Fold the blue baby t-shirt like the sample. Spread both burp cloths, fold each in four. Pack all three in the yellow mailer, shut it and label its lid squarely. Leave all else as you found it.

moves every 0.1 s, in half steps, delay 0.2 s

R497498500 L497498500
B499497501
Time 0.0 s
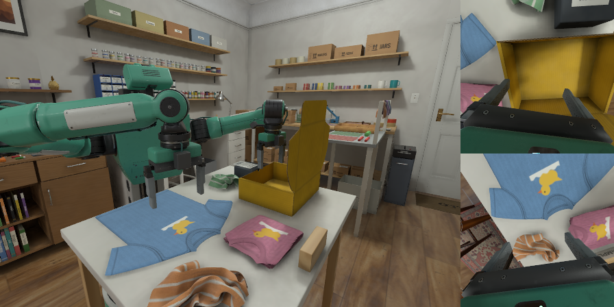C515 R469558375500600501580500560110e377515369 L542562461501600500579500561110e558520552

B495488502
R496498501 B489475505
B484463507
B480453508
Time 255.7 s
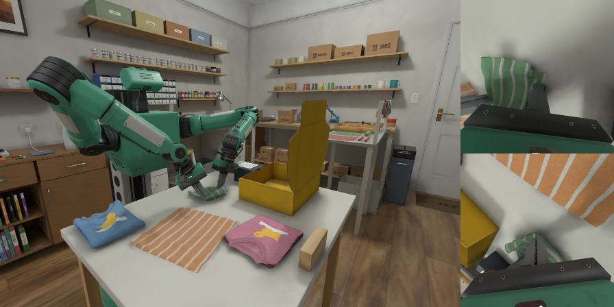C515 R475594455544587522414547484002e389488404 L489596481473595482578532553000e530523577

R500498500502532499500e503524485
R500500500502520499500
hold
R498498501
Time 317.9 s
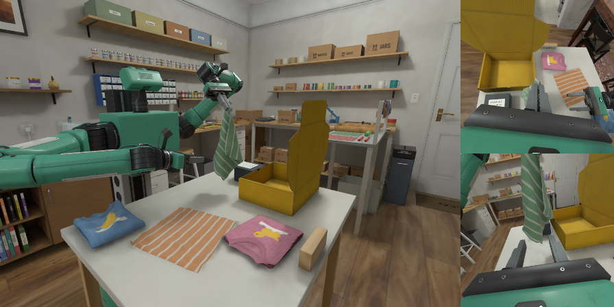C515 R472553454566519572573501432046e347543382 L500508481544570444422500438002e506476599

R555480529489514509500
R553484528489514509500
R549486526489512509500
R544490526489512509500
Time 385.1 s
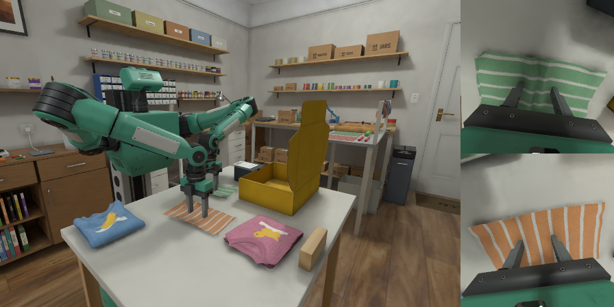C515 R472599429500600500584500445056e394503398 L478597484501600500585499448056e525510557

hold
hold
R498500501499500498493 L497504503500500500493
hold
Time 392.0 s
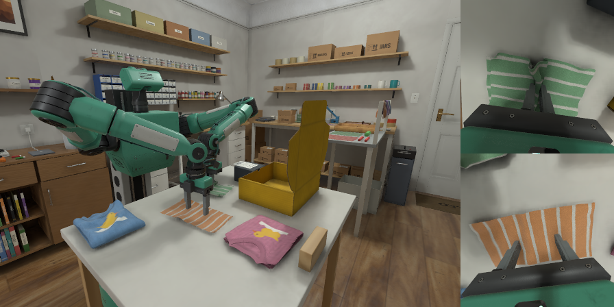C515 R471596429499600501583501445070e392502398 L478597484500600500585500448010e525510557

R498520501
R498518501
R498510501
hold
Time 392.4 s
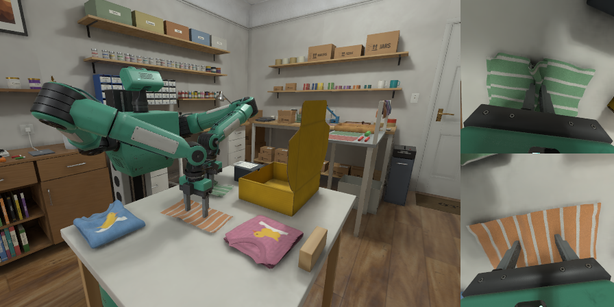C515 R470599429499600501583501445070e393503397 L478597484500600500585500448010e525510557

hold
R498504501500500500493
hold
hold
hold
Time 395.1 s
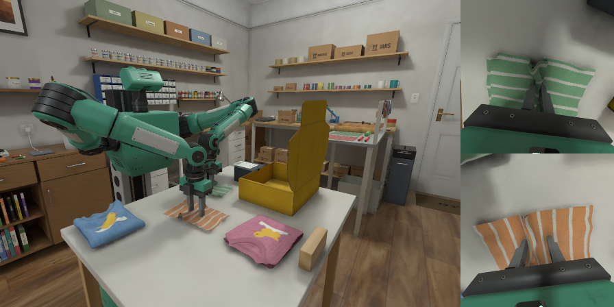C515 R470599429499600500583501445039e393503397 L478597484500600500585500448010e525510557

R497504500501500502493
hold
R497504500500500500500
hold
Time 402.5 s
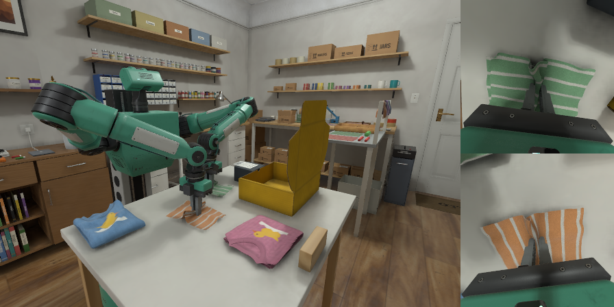C515 R470599429499600500583501445008e393503397 L478597484500600500585500448010e525510557

R497462503500500500495e493482504 L498462501
R498454504e492478507 L497458503
R498458504e494484505 L497462503
R498468501e494490502 L500470503
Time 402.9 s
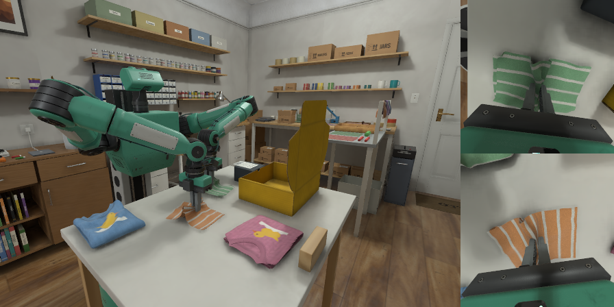C515 R470594429499600500583501445003e392501398 L478592484500600500585500448010e525508559

L500482500
R500494500
R498498501
hold
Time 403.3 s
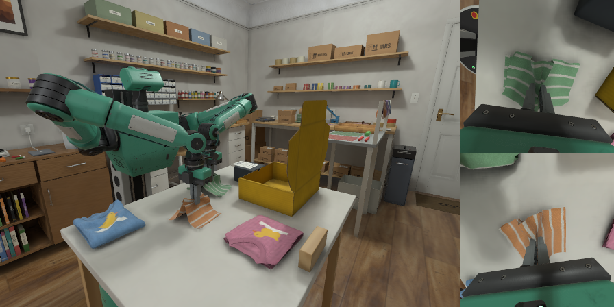C515 R470589429499600500583501445003e390498398 L478587484500600500585500448010e524505560

R498500501 L498500501
R498510501 L498510501
R498520501 L498520501
R498526501 L498524501
R498526501 L500524500
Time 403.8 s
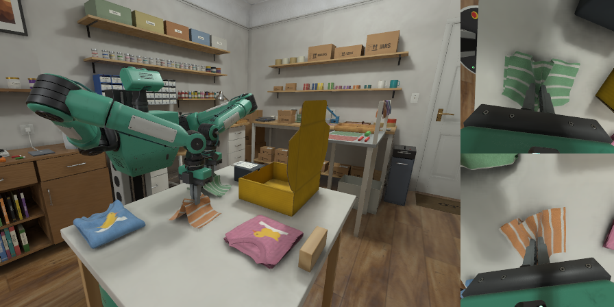C515 R470589429499600500583501445003e390498398 L478588484500600500585500448010e524506560

R498526501 L498524501e502508493
R498526501 L500524503
R498526501 L498524501
R498522501 L498524501
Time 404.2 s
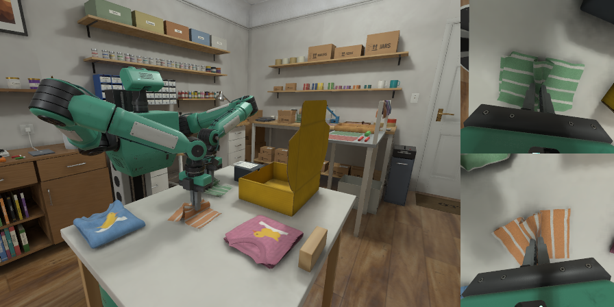C515 R470595429499600500583501445003e392501398 L478593484500600500585500448010e524508559

R497520500 L498516501
R499520498501500502510 L500508500500500500510
R497516497501500502506
L500504500
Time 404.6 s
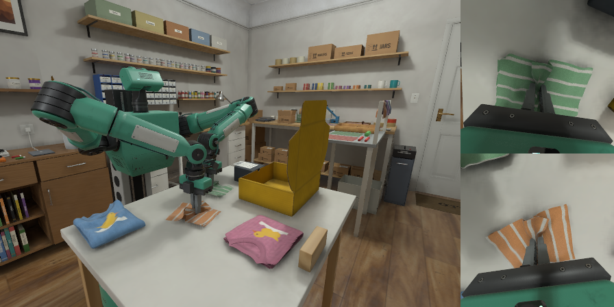C515 R470598430499600500583501445004e393503398 L478597484500600500585500448010e525510557

L500504500500500500490
R497506500500500500500
hold
R497506500500500500510 L498504501500500500509
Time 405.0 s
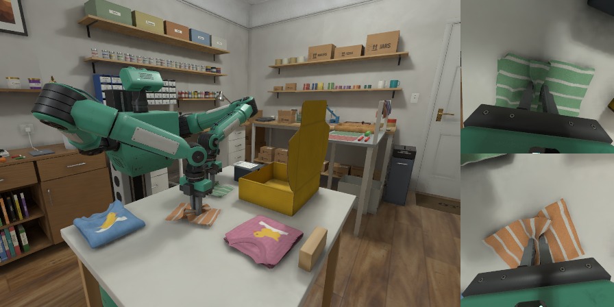C515 R470599430499600501583501445010e393503397 L478597484500600500585500448019e525510557

hold
hold
hold
R497506500500500503511 L500504500500500500510
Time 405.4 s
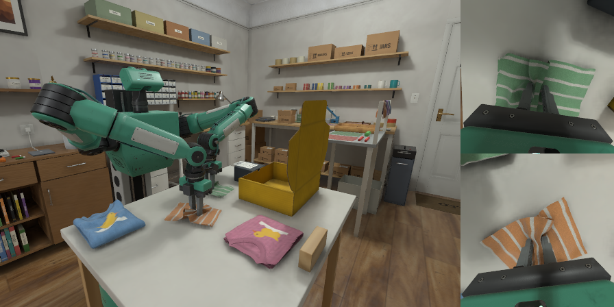C515 R470599430500600501583501445019e393504397 L478597484500600500585500448020e525510557

hold
R500506500500500500510 L498504501501500502510
hold
R497506500500500500510 L498504501500500500510
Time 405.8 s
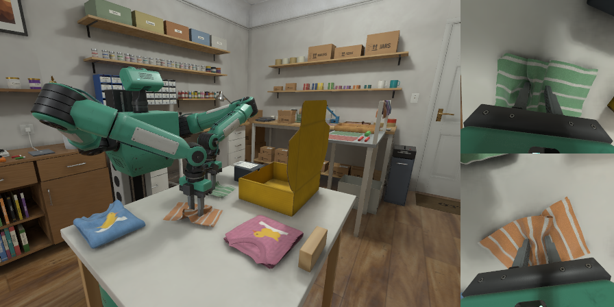C515 R470599430499600501583501445030e393504397 L478597484500600500585499448030e525510557

hold
R497506500500500503511 L500504503500500500511
hold
R498506501500500500510 L498504501501500502510
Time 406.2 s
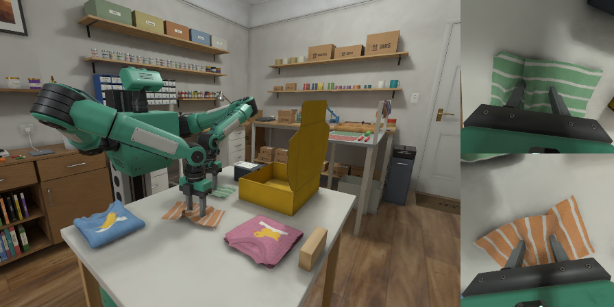C515 R470599429500600501584501445049e393504397 L478597484500600500585499448049e525510557

hold
hold
hold
hold
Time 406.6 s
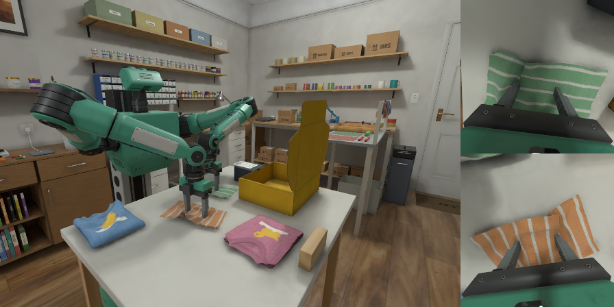C515 R470599430500600501584500445069e393503397 L478597484500600500585500448069e525510557

hold
R500488500501500502497e504492505 L498488501500500500503
R501470502 L498470501
R503458503 L497462503
R503460503499500498490 L494466505500500500505
R512476505500494500500 L488480508501502502500
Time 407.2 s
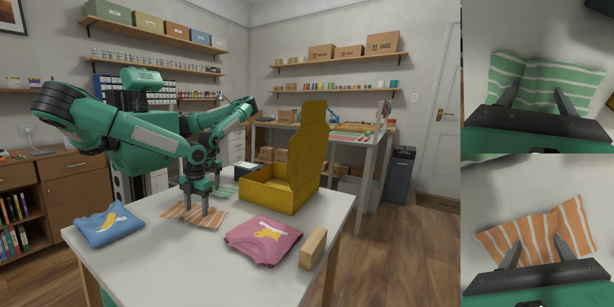C515 R471597429499600501584502445066e393502398 L478595484500600500585500448072e525509558

R526492509500488500491 L481492511501506502504
R542500511500486500500 L473500515500508500500
R550500515500486500491 L468500518500508500504e495492491
R547500515500486500500 L466500516500506500500
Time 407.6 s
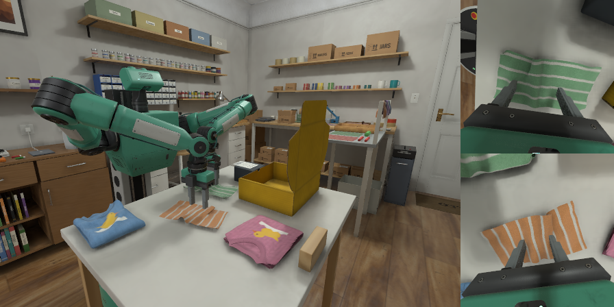C515 R474592430499600501586501449047e394500399 L476590486500600500584500446081e524507559

R538500510499486498500 L474500512500506500500
R521500506 L484500509
hold
R498498501500500500500
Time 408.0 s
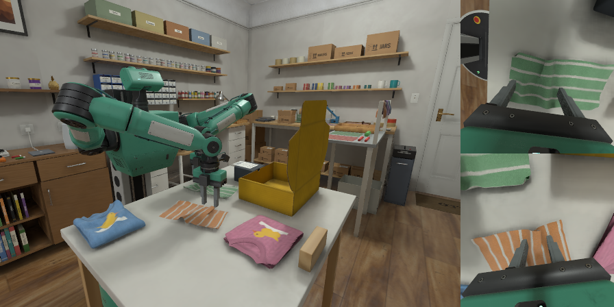C515 R483592433499600501591501458038e402503402 L470591489500600500581500442085e523505558

hold
R498500501 L500500500
R497510500 L501508502
R496520498 L501518504
R494524500 L502522506
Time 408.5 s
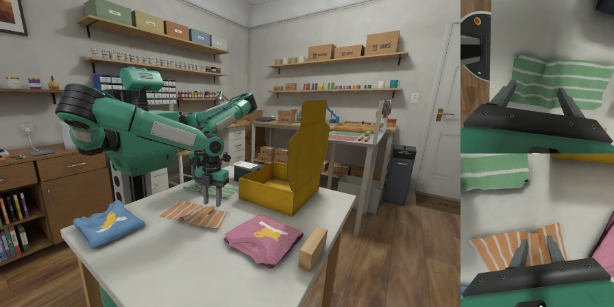C515 R484592433499600501591501459038e403503403 L469591489500600500581500441085e523505558

R496524501 L504522505500500500497
R496522501 L504522505
R496520501 L502520506
R496512501 L501512504
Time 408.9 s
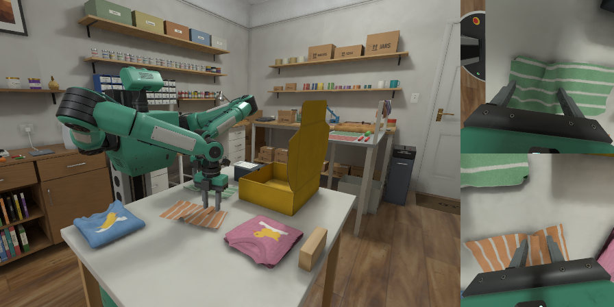C515 R484597433499600501591501459038e404506402 L470595490500600500581500441082e524508558

R497506500500500500508 L500504503500500500506
R502506499e507502505 L497504503500500500500
R506506498500500500509 L495504504500500500510
R507506496 L494504505
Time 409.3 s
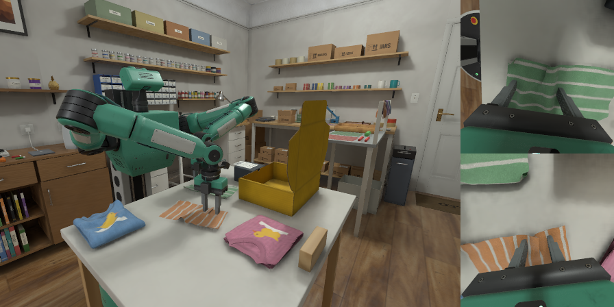C515 R483599433499600501591501459046e404507402 L471597490500600500581500441083e525510558

R507504496500500500509 L492504507501500502506
R507504496 L492504507
R507504496498500501508 L492504507500500500505
R507504496 L491504505
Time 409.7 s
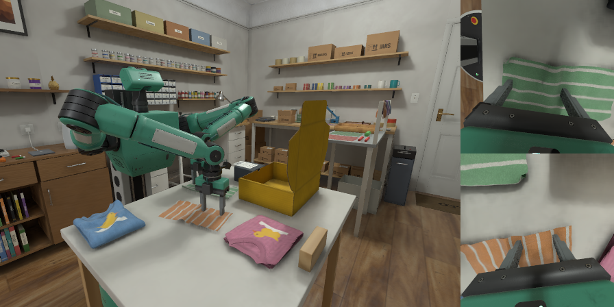C515 R485599432500600501591501459063e405507402 L470597491500600500581500441099e525510558

R507504496500500500509 L491504505501500502506
R507504496 L492504507
R507504496 L494504505
hold
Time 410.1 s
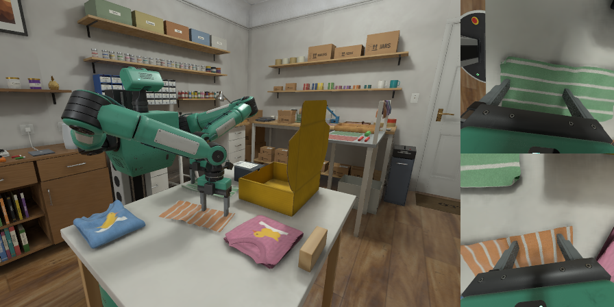C515 R487599431499600501591501459079e406507403 L469597491500600499581500441110e525510558

R502504499 L495504504
hold
hold
hold
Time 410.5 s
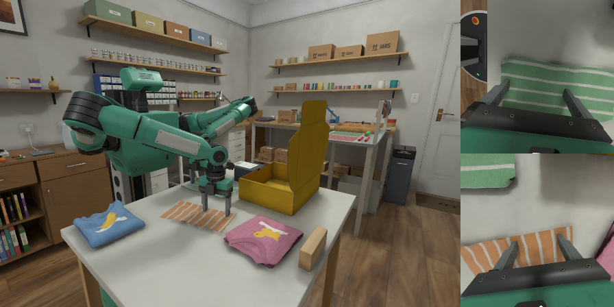C515 R488599431499600501591501459079e407508403 L468597492500600499581499441110e525509558

R498490501498510501497 L497490503503500500497e496488498
R497474503499520498500 L498476501
R495460504499524498500 L500460500500500500496
R493452504499526498500 L500454503
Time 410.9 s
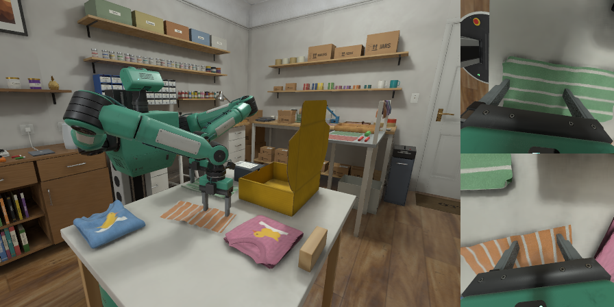C515 R488599430499600501590501456077e407507403 L468597492500600500581500441110e524508558

R494456505499526498500 L501460502
R494466505499526498500 L501472502500500500497
R495478504500530500500 L503484500
R494486502500536500496e501482510 L504494502498500501500
